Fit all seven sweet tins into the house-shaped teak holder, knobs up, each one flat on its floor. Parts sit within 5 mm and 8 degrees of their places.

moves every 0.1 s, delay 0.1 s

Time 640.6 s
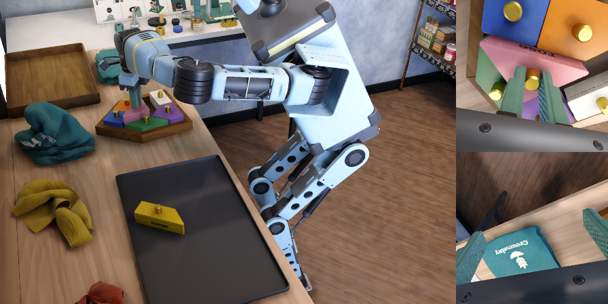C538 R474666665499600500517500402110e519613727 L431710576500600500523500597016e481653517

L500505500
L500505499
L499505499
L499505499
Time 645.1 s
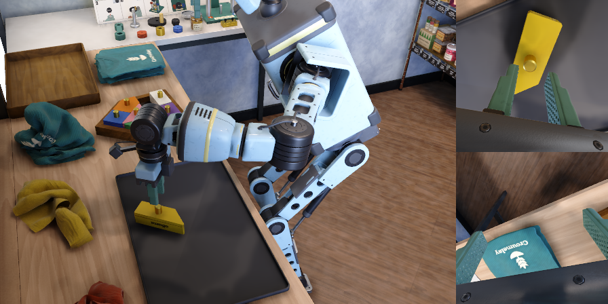C538 R474666665499600500517500402110e519613727 L461708468500600500523499597031e537661463

hold
hold
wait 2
L500500501
hold
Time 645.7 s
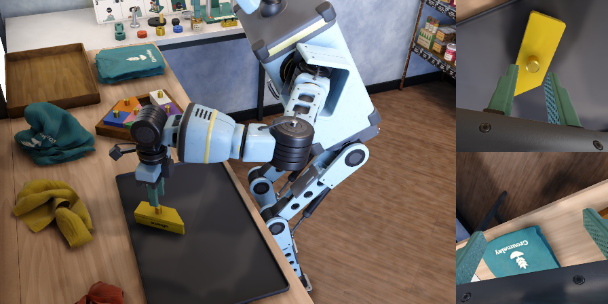C538 R474666665499600500517500402110e519613727 L460709467500600500523500597031e537661463

hold
hold
L500506500500501499500
L500512501
L500518501
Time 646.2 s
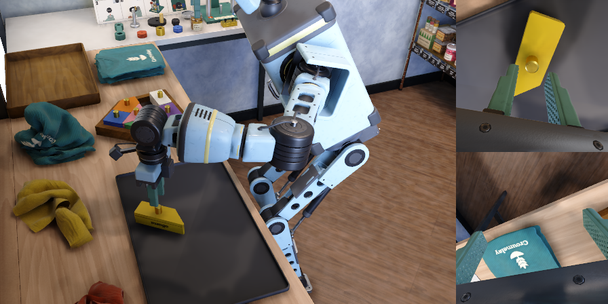C538 R474666665499600500517500402110e518613727 L460709468501600500523500597031e537662463

L500520500e500502499
L500518500
L500513500
hold
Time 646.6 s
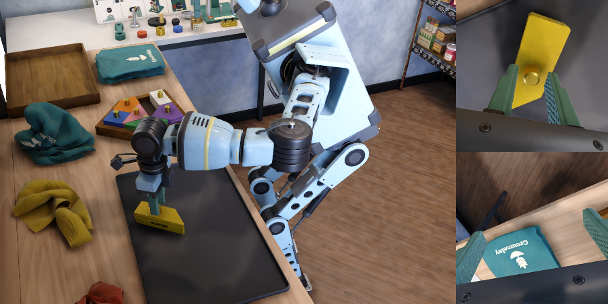C538 R474665665499600500517500402110e519613727 L460717468501600500524500597031e537663463

L500502500
hold
hold
L500500500500500500482
hold
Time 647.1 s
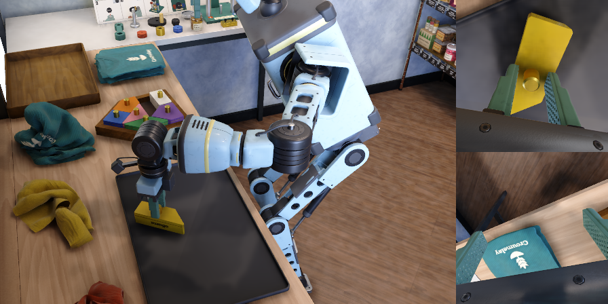C538 R474666665499600500517500402110e518613727 L460719468501600500524500597031e537663463

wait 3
L500500500500500500496
hold
hold
L500482500
L500463501
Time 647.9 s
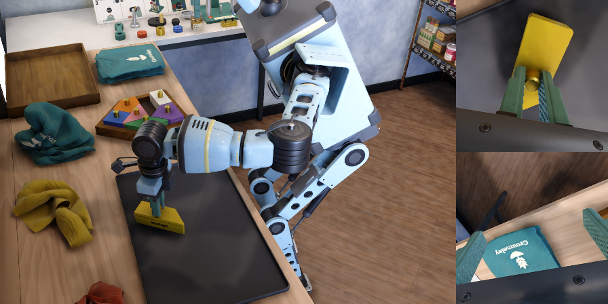C538 R474666665499600500517500402110e518613727 L461719468501600500524500597016e537663463

L499455509500502500500
L497458518500503500500
L494468533500506500500e489485506
L492480546500508500500
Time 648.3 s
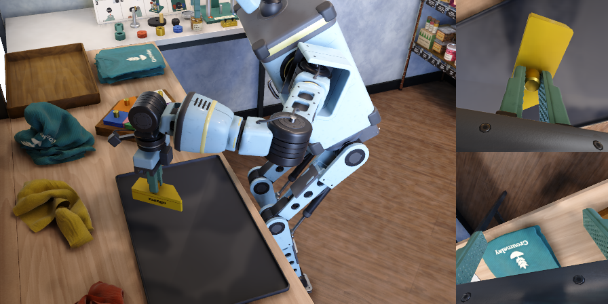C538 R474666665499600500517500402110e518613727 L459700473501600500527500596016e535659464

L490490556500510500500
L489496562500511500500
L489500564500511500500
L489500564500511500500e469492518
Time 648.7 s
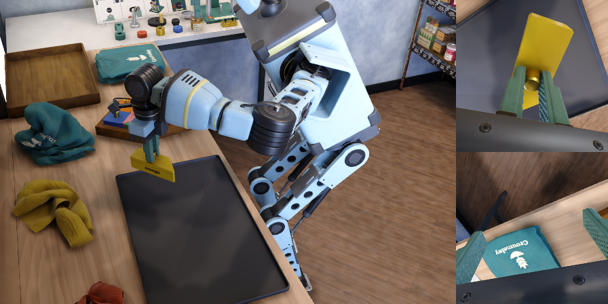C538 R474666665499600500517500402110e519613727 L455697497501600499541500591016e527655468

L490500564501511500500e467489522
L490500563501511500500
L489500564500511500500
L489500564500511500500
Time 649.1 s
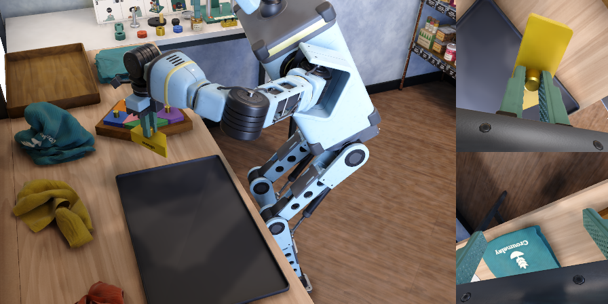C538 R474666665499600500517500402110e519613727 L450697524501600500555500583016e512651477

L489499563501511500500
L490499563501511500500e467492540
L490500562500510500500
L489500563500511500500
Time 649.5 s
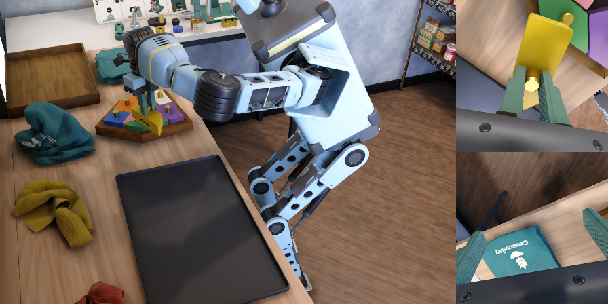C538 R473666665499600500517500402110e518613727 L444697551501600500568499573016e497649492

L489499564500511500500
L490500563500511500500
L491502558501510501500
L491505552501509501500
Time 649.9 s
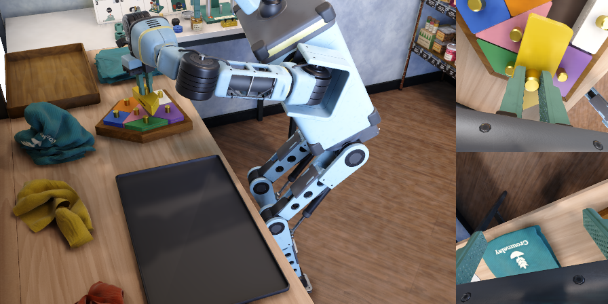C538 R473666665499600500517500402110e519613727 L439697578502600499579499561016e484648513

L493507537500507500500
L496511523500504500500
L498517510
L499520503e499507500
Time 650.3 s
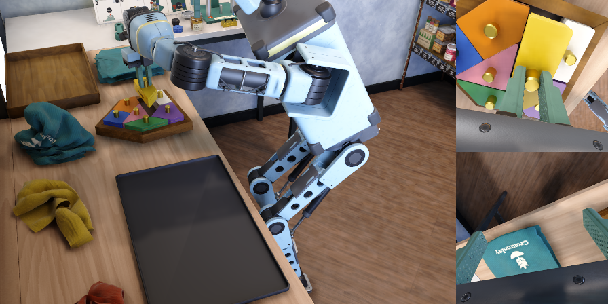C538 R473666665499600500517500402110e519613727 L436701593501600499584499554016e479650529

L500514500
hold
hold
hold
L500500500
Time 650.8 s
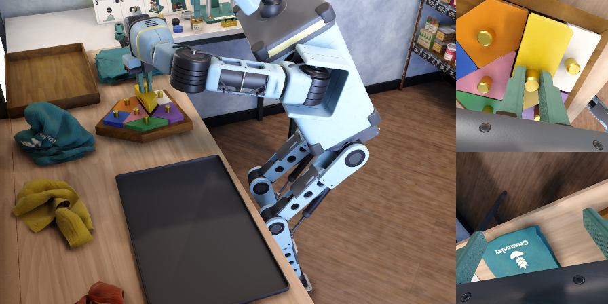C538 R474666665499600500517500402110e519614727 L436706593501600500584499554016e478652529

L500501500500501500500
L501503500
L501504500
L500505500
L500505500
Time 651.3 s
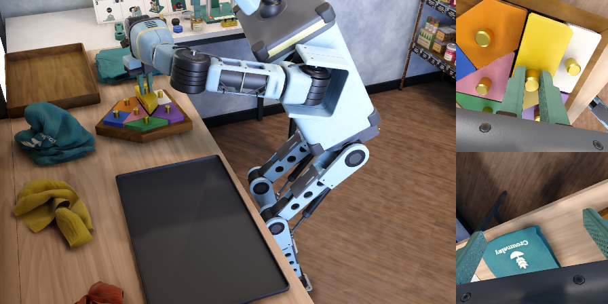C538 R474666665499600500517500402110e519614727 L437707593501600500584499554016e478653529

L500505500
L500505500
L500505500
L500505500
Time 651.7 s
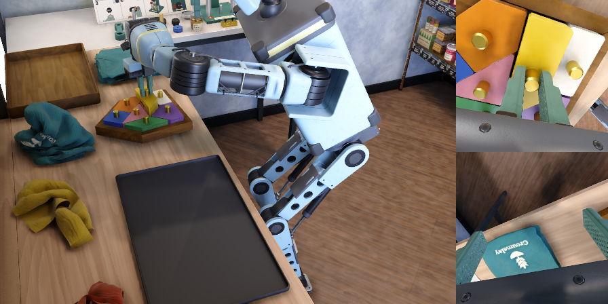C538 R474666665499600500517500402110e519614727 L437710593501600499584499554016e478654528

L500505500
L500505500
L500505500
L500505500
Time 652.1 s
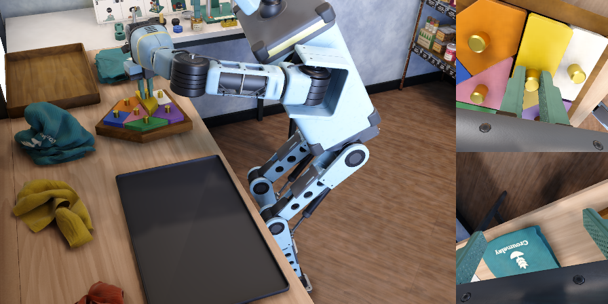C538 R474666665499600500517500402110e519614727 L437712593501600500584499554016e478655528

L500505500
L500505500
L500505500
L500505500
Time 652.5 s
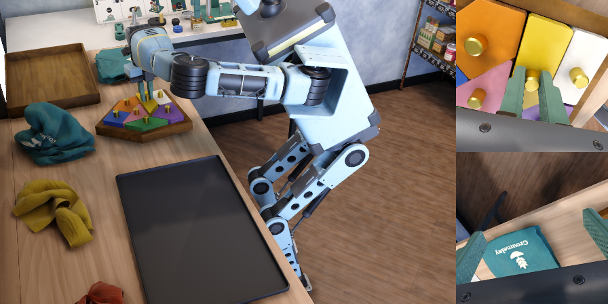C538 R474666665499600500517500402110e519614727 L437714593501600500584499554016e478656528

L500505500
hold
hold
hold
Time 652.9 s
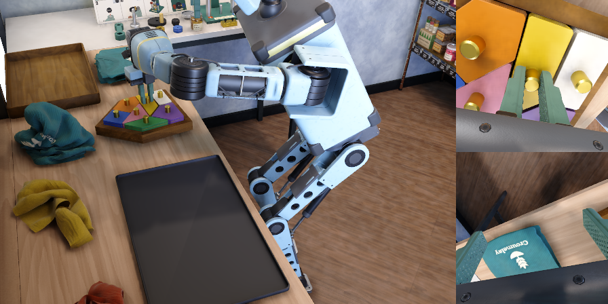C538 R474666665499600500517500402110e519614727 L437716593501600499584499554016e478657528

L500500500500500500515
hold
hold
hold
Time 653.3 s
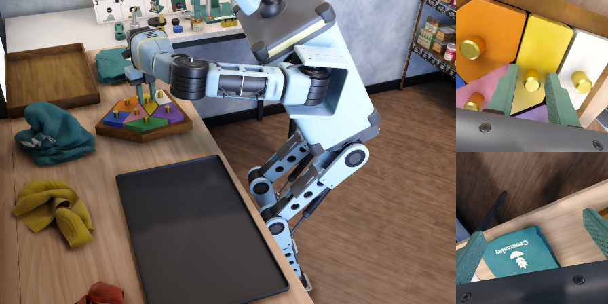C538 R474666665499600500517500402110e519614727 L437716593501600499584499554031e478657528

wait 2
L500486500
L501472500
L505461500
L511457501
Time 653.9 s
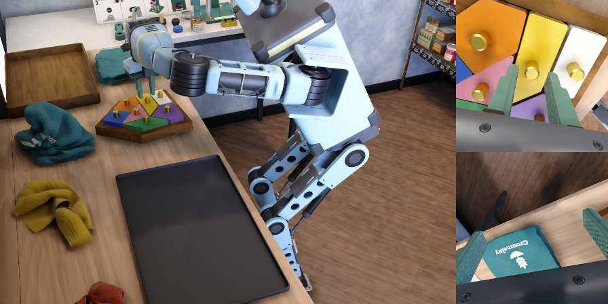C538 R474666665499600500517500402110e519614727 L437709593501600500584499554031e478654528

L519454502
L526457502
L525467502
L519480502
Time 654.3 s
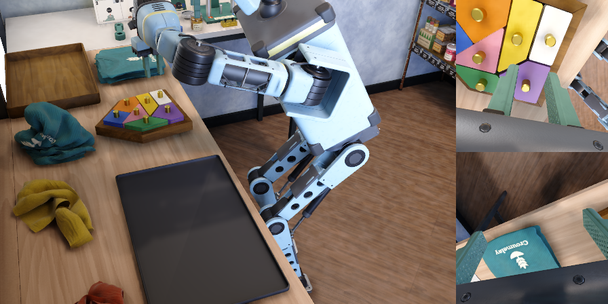C538 R474666665499600500517500402110e519614727 L445690594501600500584500554031e481645527

L510490501
hold
L500500500
hold
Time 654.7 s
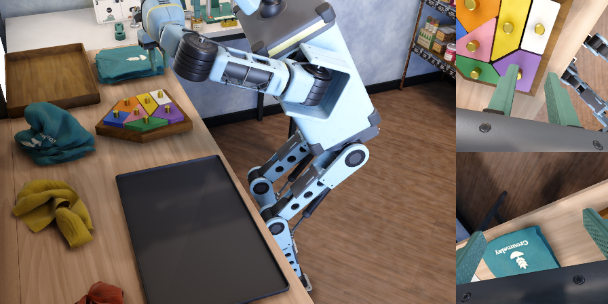C538 R474666665499600500517500402110e519614727 L449686594501600499584499554031e482641526

hold
hold
hold
hold
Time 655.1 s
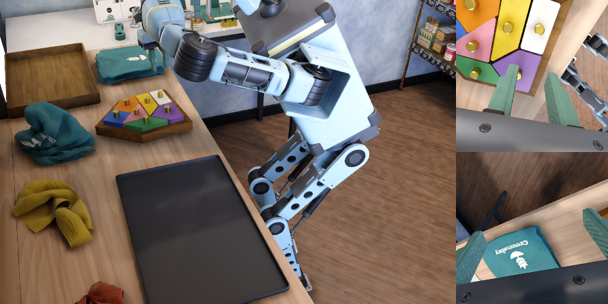C538 R474666665499600500517500402110e519614727 L449686594501600499584499554031e482642526

hold
hold
hold
hold
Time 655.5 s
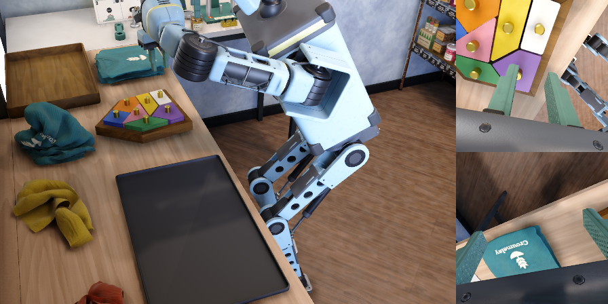C538 R474666665499600500517500402110e519614727 L449686594501600499584499554031e482642526

done
